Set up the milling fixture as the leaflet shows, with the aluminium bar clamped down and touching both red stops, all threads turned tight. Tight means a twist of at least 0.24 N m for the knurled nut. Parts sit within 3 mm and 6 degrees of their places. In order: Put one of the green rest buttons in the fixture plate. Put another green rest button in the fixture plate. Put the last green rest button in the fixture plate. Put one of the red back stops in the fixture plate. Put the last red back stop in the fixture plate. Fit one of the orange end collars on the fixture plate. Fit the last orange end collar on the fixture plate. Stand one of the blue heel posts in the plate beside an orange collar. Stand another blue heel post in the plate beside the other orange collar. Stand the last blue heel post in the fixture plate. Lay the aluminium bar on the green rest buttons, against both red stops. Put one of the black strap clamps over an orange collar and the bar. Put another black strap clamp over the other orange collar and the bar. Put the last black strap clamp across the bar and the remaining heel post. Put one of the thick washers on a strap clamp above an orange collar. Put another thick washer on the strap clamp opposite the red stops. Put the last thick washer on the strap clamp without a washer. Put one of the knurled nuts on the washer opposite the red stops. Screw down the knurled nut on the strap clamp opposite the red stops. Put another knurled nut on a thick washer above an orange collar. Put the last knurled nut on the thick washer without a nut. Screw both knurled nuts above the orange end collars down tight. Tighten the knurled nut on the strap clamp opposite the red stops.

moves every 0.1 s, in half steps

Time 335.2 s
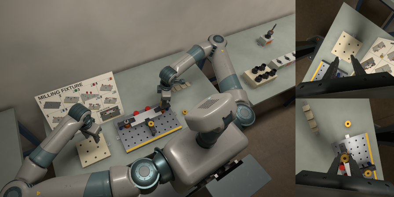C556 R532754411500600500501500400033e599683463 L438746351500600500408500540048e399691276

R504498499
hold
hold
R507498500
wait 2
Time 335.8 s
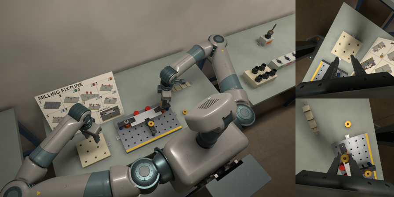C556 R532754411500600500501500400033e600683463 L438746351500600500408500540048e399691276

hold
hold
R502504499
R503508501
R503514501
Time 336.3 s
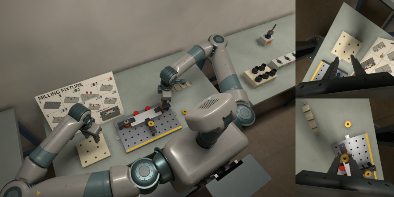C556 R532754411500600500501500400033e600683463 L438746351500600500408500540048e399691276

R503516501
R503520498
R503522498
R503520498
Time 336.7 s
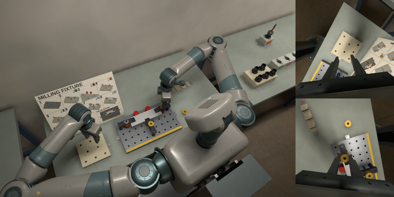C556 R532757412500600500501500400033e600686463 L438746351500600500408500540048e399691276

R503512501
hold
hold
R503502501500500500511 L515490504
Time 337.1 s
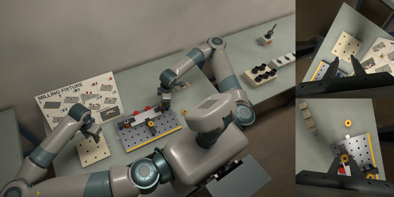C556 R532759411500600500501500400033e600687463 L438746351500600500408500540048e399691276

R503498501 L531482513
R503486501 L563478530
R503466501 L597478544
R501442504500502500500 L627484560
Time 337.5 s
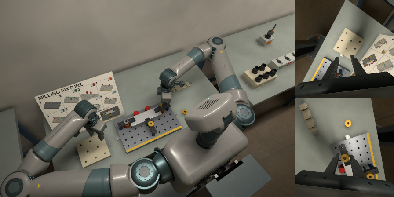C556 R532758412500600500501500400044e600686463 L446744354500600500408500540048e398691286

R498424516500506500505 L644488567
R487426549500530500500e523452499 L653494571
R477440588500556500507e533462499 L656496571
R466462619500588500500e533474499 L659498572
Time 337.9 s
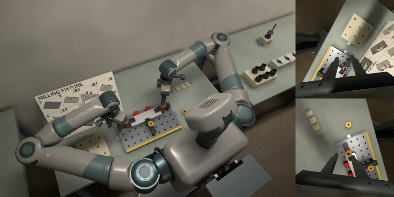C556 R531747416500600500493500400056e603679462 L466743364500600500408500540048e401689319

R463478635500608500504e526486499 L660498573
R461492644503618501500 L660498573
R461498644503618501500 L659498572
R464502630503600501500 L656498571
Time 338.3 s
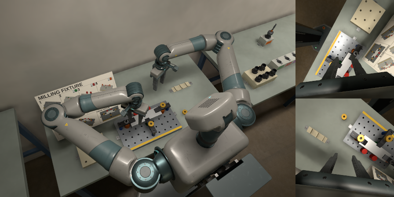C556 R524744441501600499433500426060e606677462 L495742378499600499408500540048e416687353

R470506609503576501500 L656498571
R479508579503546501500 L656498571
R484510552 L656498571
R492510527 L656498571
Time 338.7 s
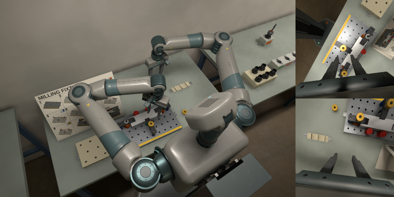C556 R520745456501600499412500453060e605678462 L520742390499600499408500540048e438684377

R495506511503502501500 L654498572
L653502571
L652510572
L648530570
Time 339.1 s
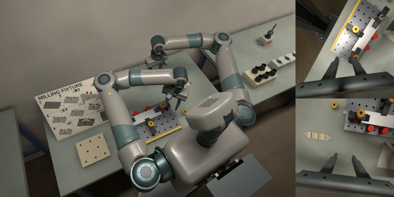C556 R520746458500600500411500454060e604679462 L546743401499600499408500540048e463683392

L638554566
L616588555
L589614544
L555620528
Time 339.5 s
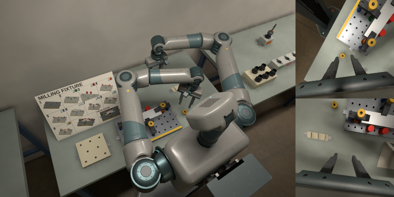C556 R520746458500600500411500454060e604679462 L566755411499600499408500540048e483690399

L528610517
L510584508
L501560502
L500536500
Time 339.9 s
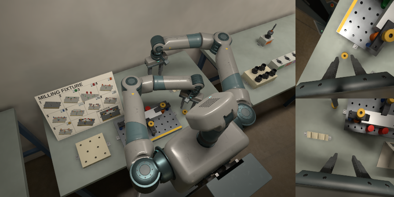C556 R520746458500600500411500454060e604679462 L570769413500600499408500540048e487700399

hold
hold
L499500498
hold
hold
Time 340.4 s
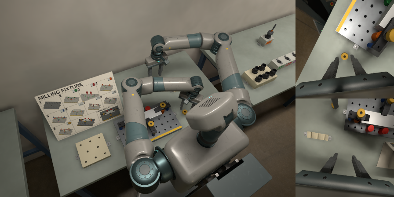C556 R520746458500600500411500454060e604679462 L570773413500600500408500540048e487702399

hold
hold
R495498496 L498498497
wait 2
L498498497
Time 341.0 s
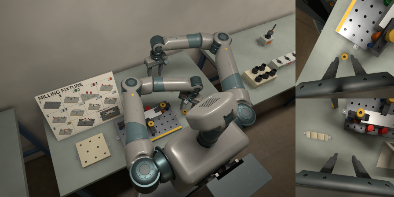C556 R519746458500600500411500454060e603679462 L570773413500600500408500540048e487702399

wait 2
L499508498
L502520499
L502534499
L502542499
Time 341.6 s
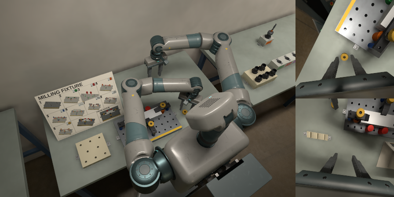C556 R519746458500600500411500454060e603679462 L570776413500600500408500540048e487703398

L501538497
L499528498
L499516496
hold
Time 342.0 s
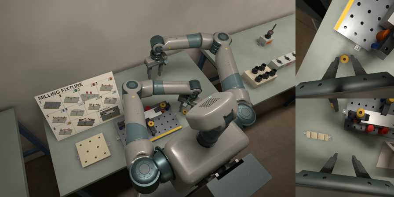C556 R519746458500600500411500454060e603679462 L570781413500600500408500540048e487707398

L499504498
L499500498
L499500498500500500460
L501498497500500500460
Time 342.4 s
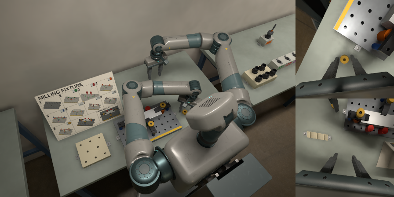C556 R519746458500600500411500454060e603679462 L570782413500600500408500540041e487707398

L501498497500500500460
hold
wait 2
L499482498
L498464497
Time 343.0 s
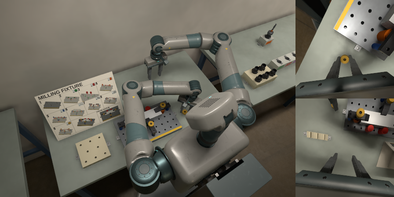C556 R519746458500600500411500454060e603679462 L570782413500600500408500540033e487707398

L492426496500492500500e489450505
Re499496498 L484394491500482500500e482436502
L464368486501464502500e464422500
L439362478500448500500e438422491
